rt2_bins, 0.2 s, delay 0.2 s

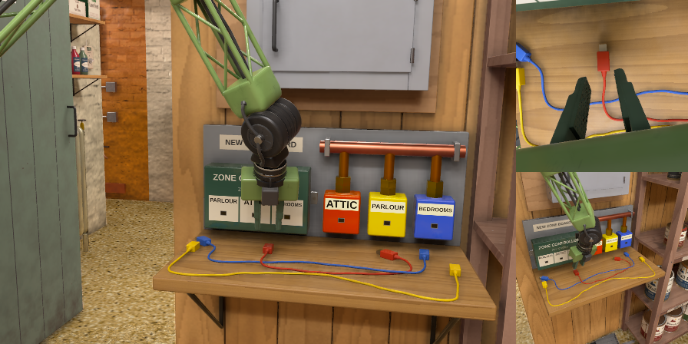R 813 152 63, 7 42 -91, 99 -17 0, 32. Base. Camera 595 -895 365, 18 97 -17, 98 -18 1

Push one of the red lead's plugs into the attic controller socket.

0 129 133 116 128 128 116 176 128 128 128
